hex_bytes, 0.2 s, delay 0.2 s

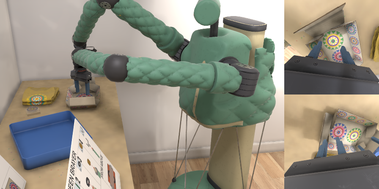R -359 701 1874, 5 98 -17, 59 -16 -79, 28. L -334 737 1690, 0 100 2, -86 -1 51, 61. Base. Camera 825, 0 41 91, 100 0 0

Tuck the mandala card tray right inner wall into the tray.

83B7AA7F282783860EA2F8927C47BA7FA7B15170CE800800800
